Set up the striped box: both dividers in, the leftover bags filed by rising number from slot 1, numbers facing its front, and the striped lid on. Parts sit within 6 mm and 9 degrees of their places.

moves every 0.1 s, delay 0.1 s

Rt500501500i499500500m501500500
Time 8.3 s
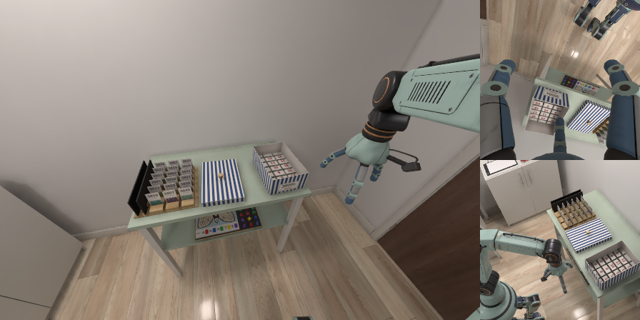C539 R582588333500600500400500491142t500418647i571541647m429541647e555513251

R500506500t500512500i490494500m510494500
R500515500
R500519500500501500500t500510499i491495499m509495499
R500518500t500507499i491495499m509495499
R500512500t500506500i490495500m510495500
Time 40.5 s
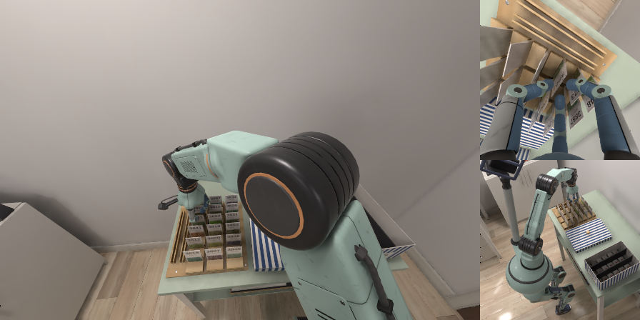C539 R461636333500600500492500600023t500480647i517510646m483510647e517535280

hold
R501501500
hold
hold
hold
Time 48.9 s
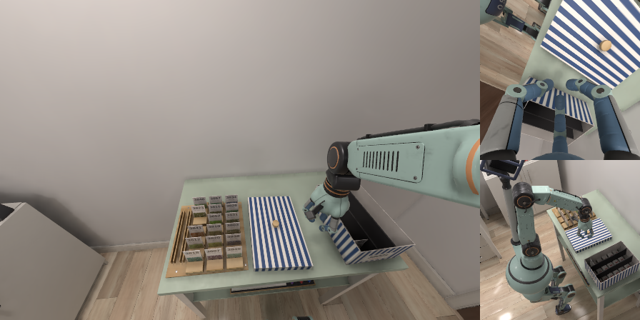C539 R557618317503600498490502599024t500480646i517510646m483510647e553511243

R438501510501501502500
R437501509
R437501509
R437502509500500503500
R438504510
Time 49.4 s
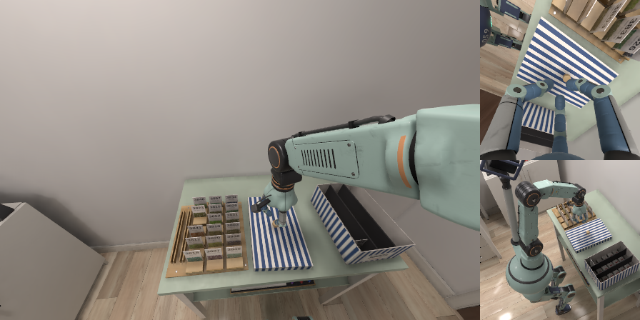C539 R524618321502600499491501600024t500480646i517510646m483510647e550513253

R439507509501501502500
R445520508
R456532506
R475536505
R490533502
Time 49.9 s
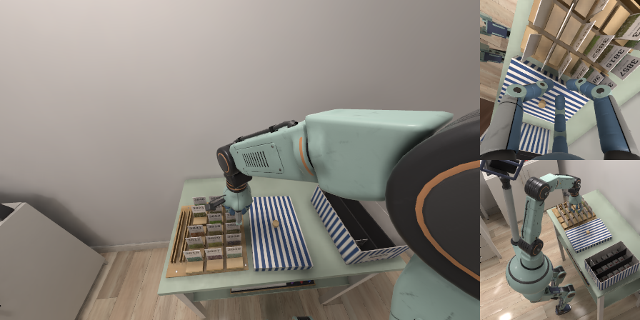C539 R496628325501600500492500600024t500480646i517510646m483510647e539520267

R498524500
R500514500
R501507500
R500504500
hold
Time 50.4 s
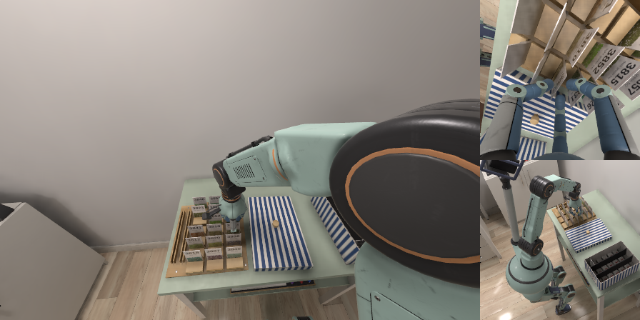C539 R495637325500600500492500600024t500480646i517510646m483510647e536522270

hold
hold
R500500499t500505500i496497500m504497500
hold
R500501499t500505500i496497500m505497500
R500501499t500505500i496498500m505497500
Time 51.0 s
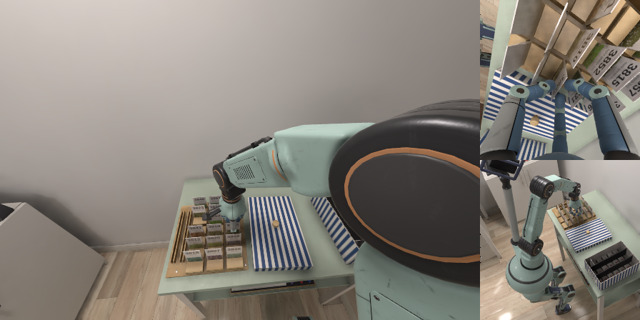C539 R495637325500600500492500600015t500485647i514508647m486508647e536522270

Rt500505500i496498500m505497500
R500500499t500505500i496498500m505497500
Rt500505500i495497500m505497500
Rt500505500i495497500m505497500
Rt500499500i495497500m501500499
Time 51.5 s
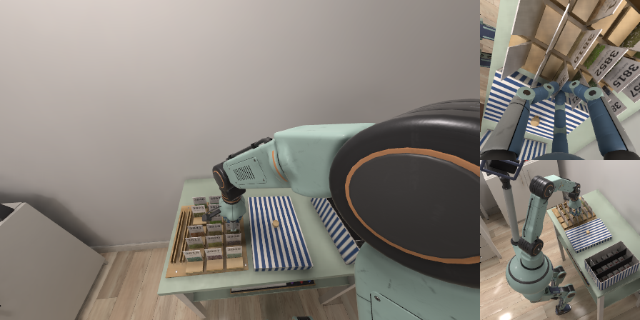C539 R495637325500600500492500600004t500490647i509505647m492505648e536522270

R500498500t500503498i497498498m504497497
R500490500t500507496i494496495m508495495
R500478500t500511495i491494493m512493493
R500463500i490493493m512492493
R500451500
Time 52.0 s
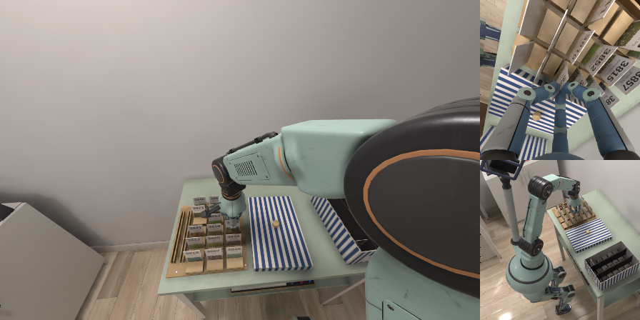C539 R495630325500600500492500600000t500492647i507504646m494504646e538520268

R504443500m510492493
R511443500
R530454499
R549471498
R561485498499499500500
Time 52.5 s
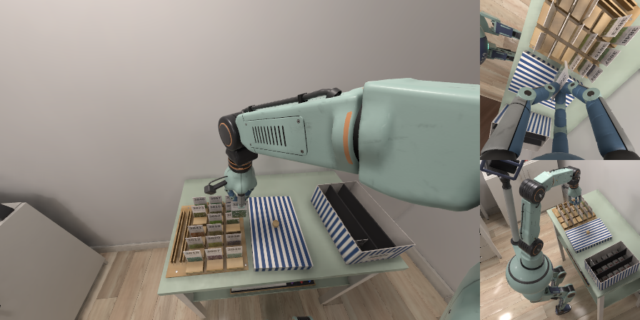C539 R507602324500600500492500600000t500491647i507504646m495504646e549513253

R565494498499499499500
R564500497
R565501497499499499500
R565501497
R566501498500499498500
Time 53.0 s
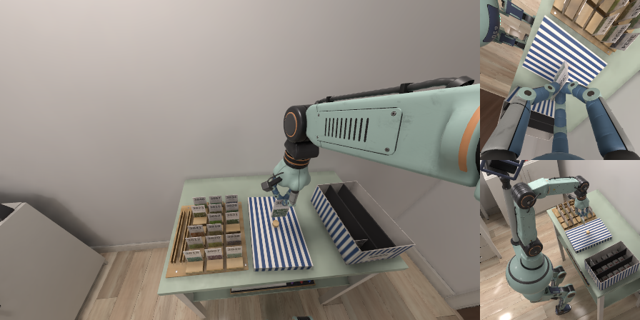C539 R542601323499600499490501599000t500491647i507504646m495504646e553511242

R566501498500499498500
R565501497499499498500
R566501497
R565502498499499498500
R565504498
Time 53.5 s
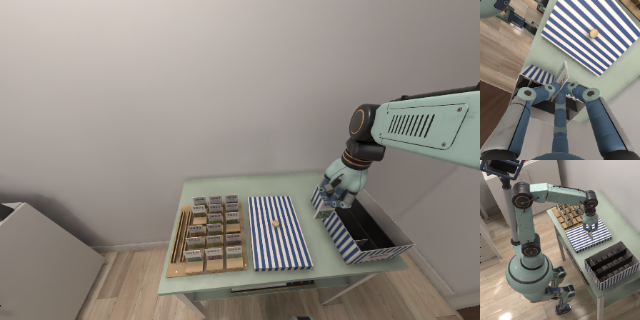C539 R577601322500600498488502599000t500491647i507504646m495504646e552511244

R562507498500499499500
R551512497
R536516498
R520515499
R509511500
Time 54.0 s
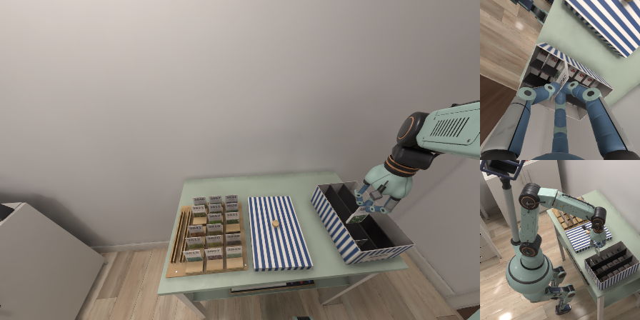C539 R599606321500600498487502599000t500491647i507504646m495504646e556513252

R503507500
R501504500500500499500
hold
hold
hold
R500506500500500499500
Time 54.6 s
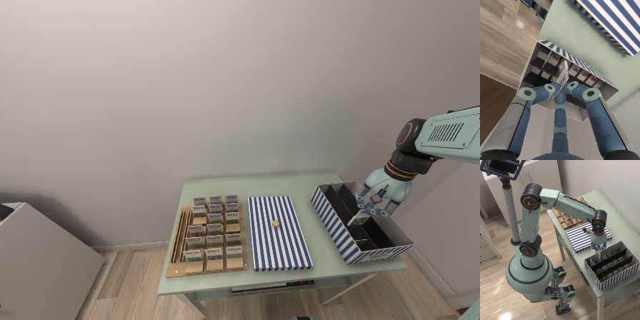C539 R600608321501600498487502599000t500491647i507504646m495504646e557514254

R500513500500500498500
R500521500
R500526500
R500532500
R500534500
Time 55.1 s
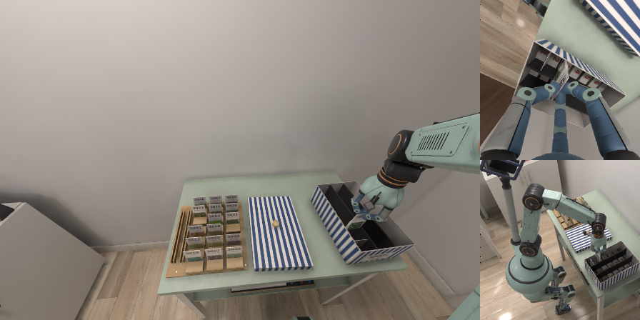C539 R600618321503600498487502599000t500491647i507504646m495504646e560515258

R500534499
R500531500
R500524500
R500517500
R500510500
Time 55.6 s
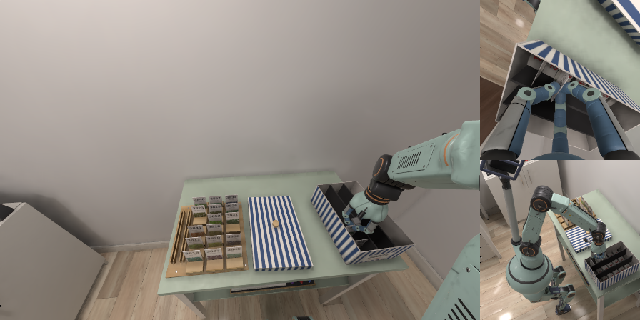C539 R600635321503600498487502599000t500491647i507504646m495504646e563518265

R500507500
R500504500
R500502500
hold
hold
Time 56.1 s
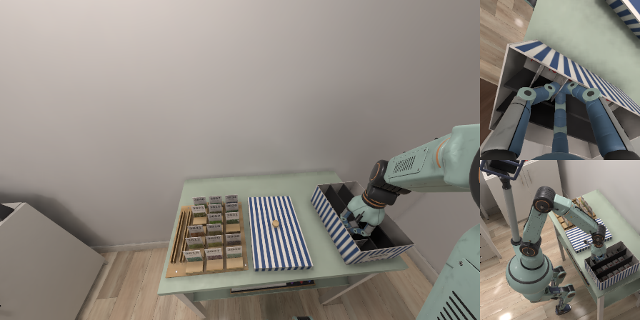C539 R601637321502600498487502599000t500491647i506504646m495504646e564518266

Rt500507496i492495495m508495495
R499499500t500502499i497498499m503498499
R499497500t500499500i501501500m499500500
R500493500t500497500i503501500m497501500
R500486500t500495499i505502499m496502499
R499479500t500489500i509505500m490505500
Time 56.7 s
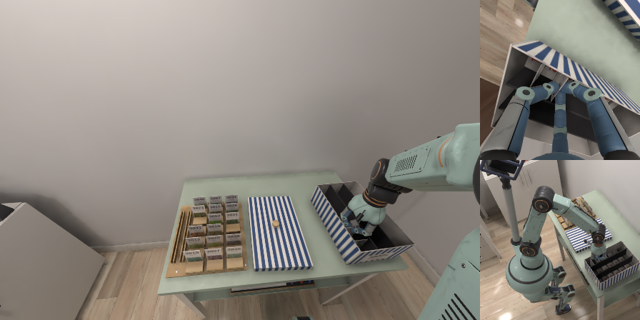C539 R600635321503600498487502599004t500488647i508505646m492505647e564518265

R492468499t500491500m491505500
R482462497t500495500
R463470495i503501500
R448484493
R440493492500500501500i501500500
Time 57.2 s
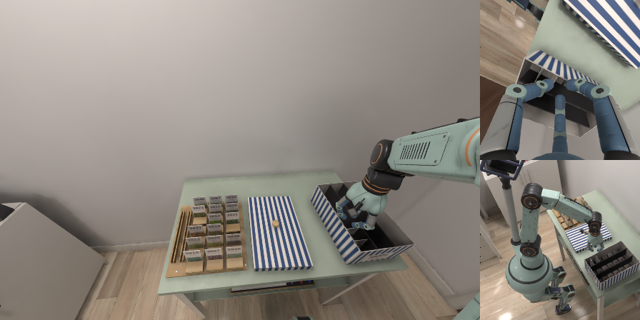C539 R586619319503600498487502599024t500480647i517510646m483510647e555513251

R438498491
R437500491500501502500
R437501491
R437501491500501501500
R437501491500501502500
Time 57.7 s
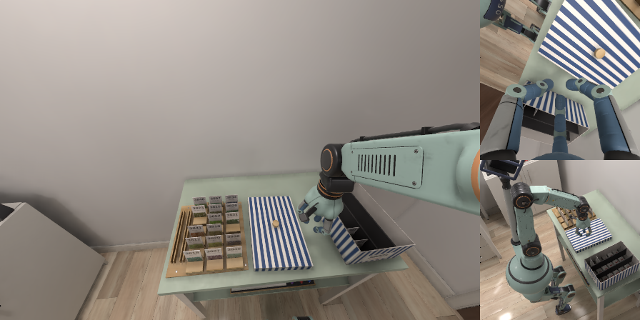C539 R552618314503600499488501599024t500479647i517510646m483510647e553511240

R437501491500501502500
R437501491500501502500
R437501492500501502500
R437501492500501502500
R436501491500501502500
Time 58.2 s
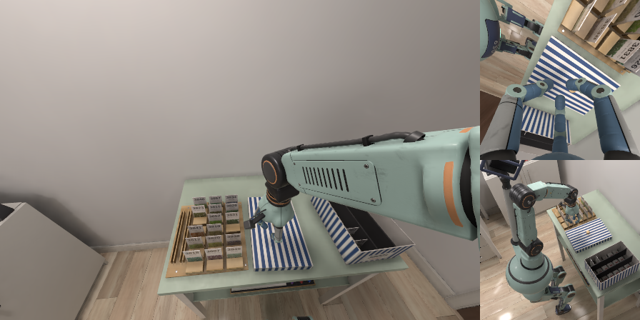C539 R522618309502600500490501599024t500479647i517510646m483510647e554511242

R436501491
R436503491500501502500
R439507491
R446520492
R455532494
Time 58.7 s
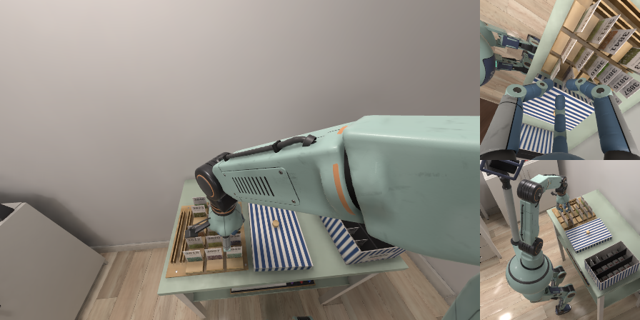C539 R487622304501600500491500600024t500479647i517510646m483510647e543515256

R473536497
R490534499
R499524500
R500514500
R500507500
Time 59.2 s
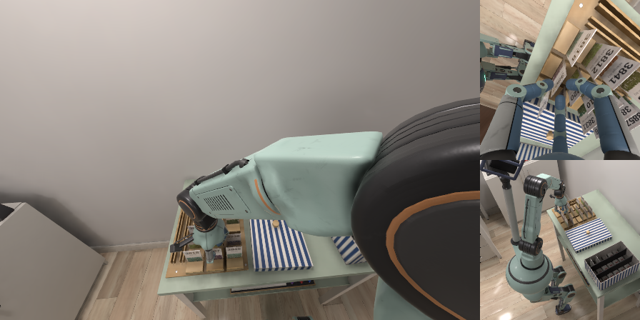C539 R480636303500600500492500600024t500479647i517510646m483510647e533519263

R500504500
hold
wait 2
Rt500505500i496498500m504497500
R501500499
Rt500505500i496498500m504497500
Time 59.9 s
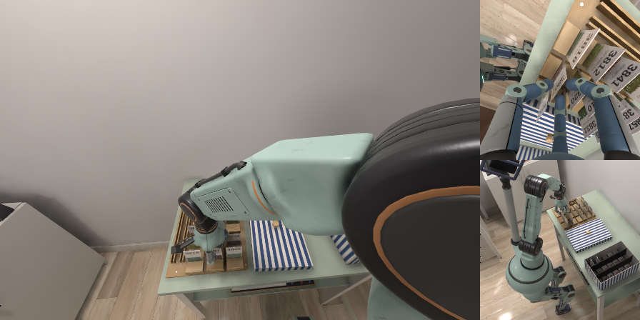C539 R480637303500600500491500600020t500482647i516509647m485509647e533519263

Rt500505500i496498500m505497500
R500500500t500505500i496498500m505498500
Rt500505500i496497500m505497500
Rt500505500i496497500m505497500
Rt500505500i496497500m505497500
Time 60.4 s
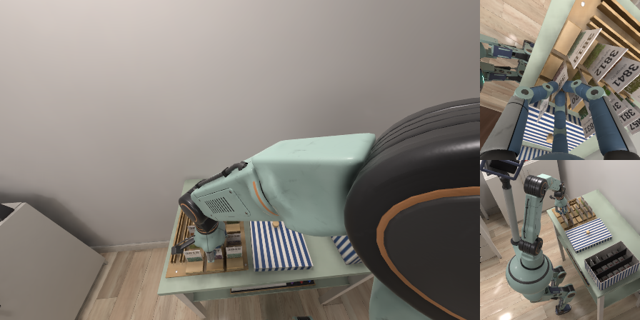C539 R480637303500600500491500600006t500489647i510506647m491505647e533519263

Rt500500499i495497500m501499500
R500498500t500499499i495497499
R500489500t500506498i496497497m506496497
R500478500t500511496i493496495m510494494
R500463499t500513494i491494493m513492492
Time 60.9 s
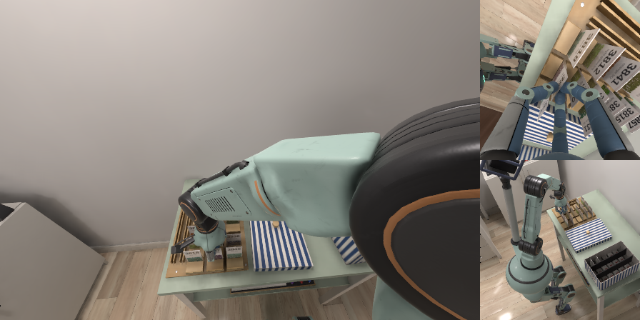C539 R480634303500600500492500600001t500490647i507504647m493504647e536518261

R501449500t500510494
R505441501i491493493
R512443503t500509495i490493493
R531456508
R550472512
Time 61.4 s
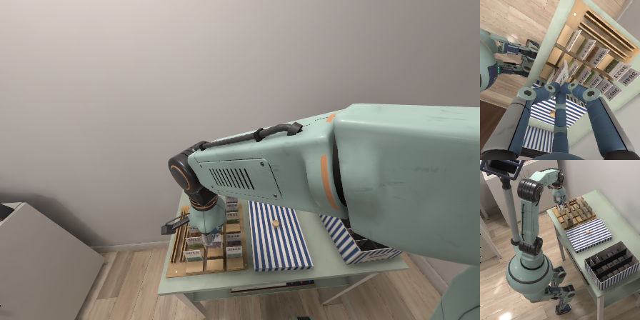C539 R483609303500600500491500600000t500492646i506504646m495504647e545514252

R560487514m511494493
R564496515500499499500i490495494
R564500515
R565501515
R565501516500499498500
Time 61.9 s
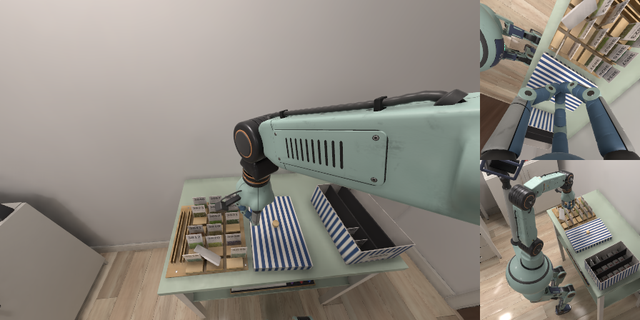C539 R513601310499600500491500600000t500493646i507503646m495503646e556511240

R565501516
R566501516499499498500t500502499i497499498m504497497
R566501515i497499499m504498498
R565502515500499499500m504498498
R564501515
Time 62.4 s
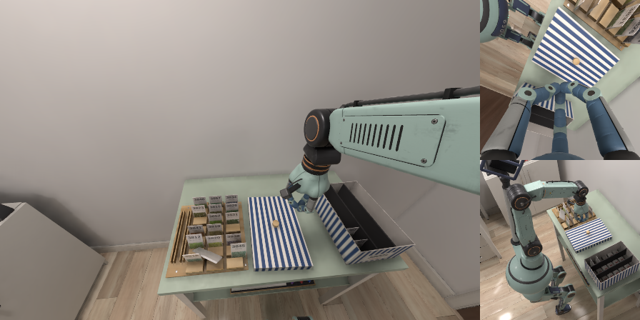C539 R548601319500600498489502599000t500492646i507504646m494504647e553511238

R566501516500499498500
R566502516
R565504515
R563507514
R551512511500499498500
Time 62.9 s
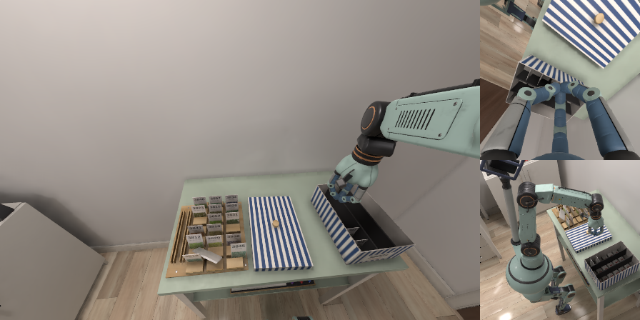C539 R582601327500600498488502599000t500492646i508504646m494504647e554513250

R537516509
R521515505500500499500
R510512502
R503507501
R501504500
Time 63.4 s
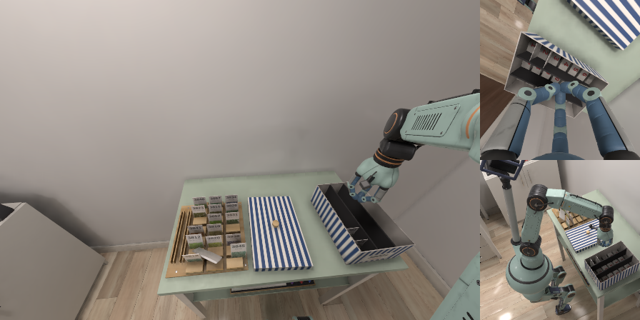C539 R599607331501600498487502599000t500492646i508504646m494504647e560516260

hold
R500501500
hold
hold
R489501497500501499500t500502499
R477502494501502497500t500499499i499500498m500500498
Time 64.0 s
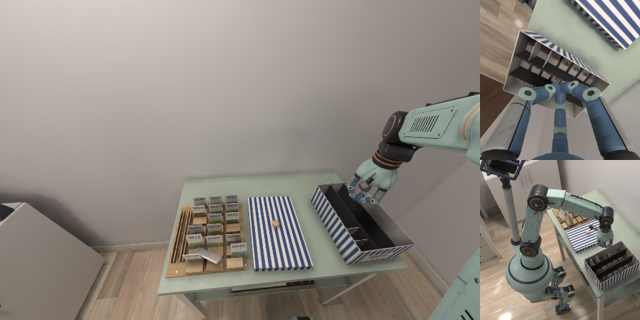C539 R599609331501600498487502599000t500492646i508504646m494504647e560516260

R462503490502504494500t500493500i505504499m494503499
R450504487502506492500t500489500i508506500m490506500
R442504485503507490500t500490501i508505501
R439505484505509489500t500495501m494503501
R438506483506510488500
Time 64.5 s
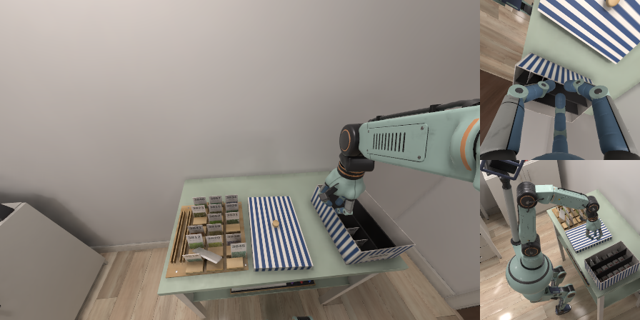C539 R571611324519598503499497600020t500481647i515509646m485509647e553512244

R439506484507510488500
R441505485507510488500
R442505485508511487500
R444506485509510488500
R445507486509510488500
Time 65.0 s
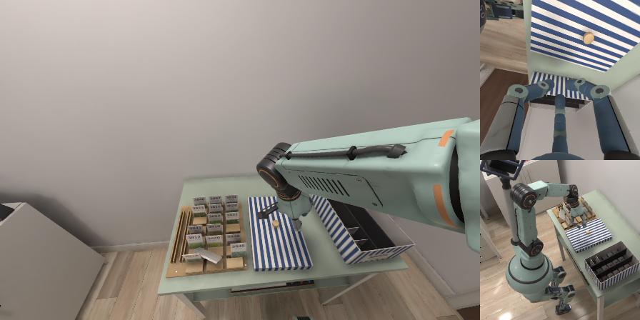C539 R543613316541590511514482597021t500481647i516509646m484509647e554511243

R445507485510510488500
R445506485511509488500
R443506485511508488500
R442507485512508489500
R440508484513507489500
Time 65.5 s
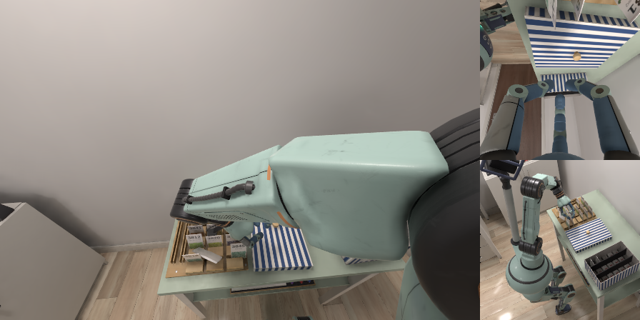C539 R511616307564573521522456587022t500481647i516509646m484509647e531519260

R438508483513507490500
R439510484511506491500
R442515485510504492500
R450525487508503494500
R461532489506502496500
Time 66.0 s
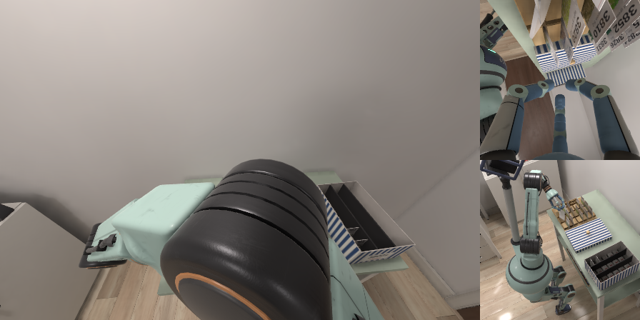C539 R480623299577557528521435573022t500481647i516509646m484509647e499537263

R477531494503501498500
R492525498
R499516500
R500510501
R500506501
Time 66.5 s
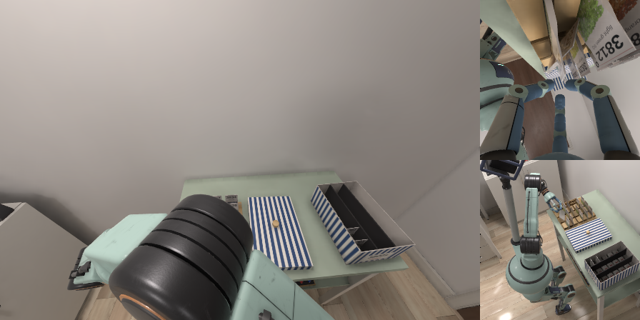C539 R473634297579554529520433571022t500481647i516509646m484509647e489546264

hold
R501501500
hold
R500500500
hold
R500501500
R500506501
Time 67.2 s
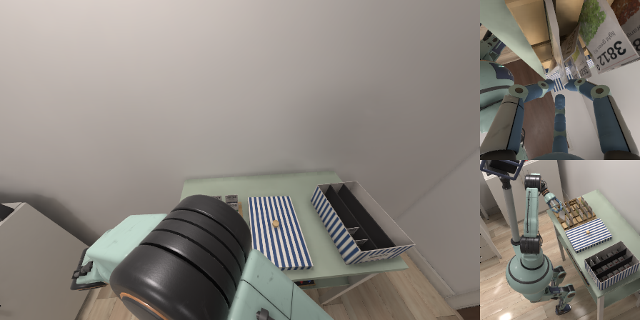C539 R473635297579555529520433571022t500481647i516509646m484509647e489546264

R500512502
R500516503501499500500
R501517504
R502514504
R502510505
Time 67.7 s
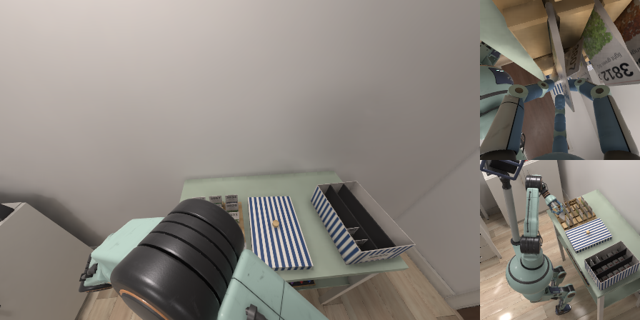C539 R474642298578554530519432571022t500481647i516509646m484509647e487550265

R502507504
R501504503
R500503501
R500502501
hold
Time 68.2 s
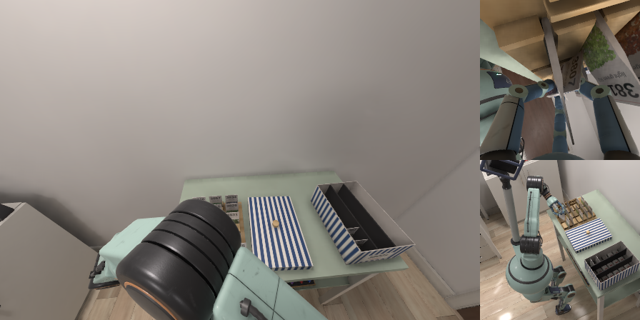C539 R474645300578554530519432571022t500481647i516509646m484509647e486552267

hold
hold
Rt500506500i496498500m505497500
R499500499
R499501499t500506500i496497500m505497500
R499501500t500506500i496497500m505497500
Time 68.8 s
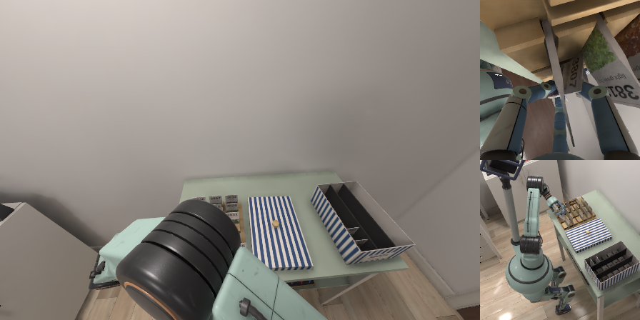C539 R474645300578554530520432571013t500486647i513508647m487507647e486552267

R499500500t500501499i496497500m505497499
Rt500500499i499500500m506496499
Rm506496499
Rm505496499
Rt500505498i495497498m504496497
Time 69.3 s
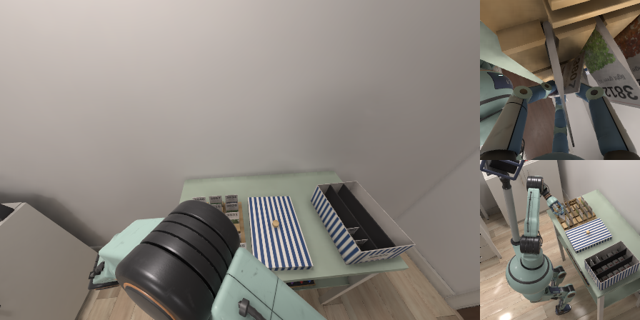C539 R474646300578554530520432571008t500486647i511507647m493506648e486552267

Rt500508496i491494495m507494494
R503495499t500510495i488493493m510492492
R506488498i491494495
R507477496
R508469496i492494495m508493494
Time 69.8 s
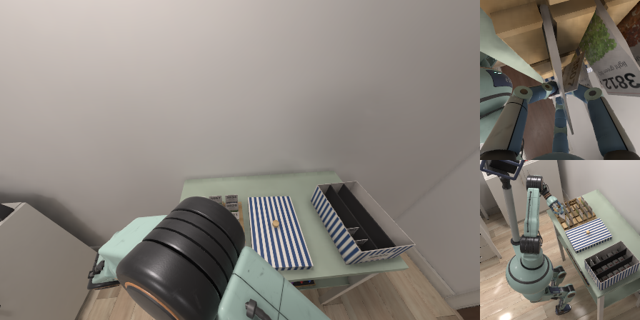C539 R476640299578554531520432571003t500487646i507505645m495505646e489548266

R506465498499499502500
R504466499498497506500
R503470499497495509500
R503476500496493512500
R504481502496493513500
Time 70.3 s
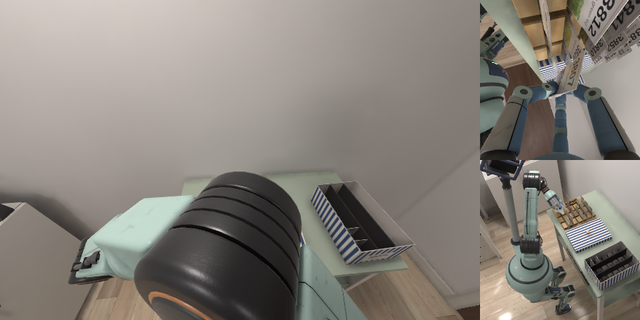C539 R478624299568566533523438575003t500487646i507505645m494505646e504532261

R506483504496493513500
R507486506496493513500
R508488508496493514500
R509492509496493514500
R510494510496492514500
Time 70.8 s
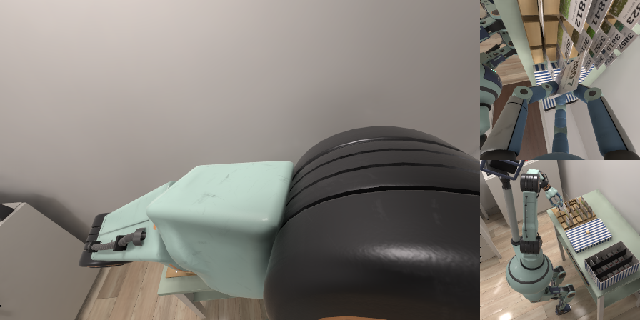C539 R481618302547581535526449582003t500487646i507505645m494505646e520522258

R510495510496493513500m508494495
R510496510496493513500
R510499510496493514500
R510499510496493514500
R510499510496492514500
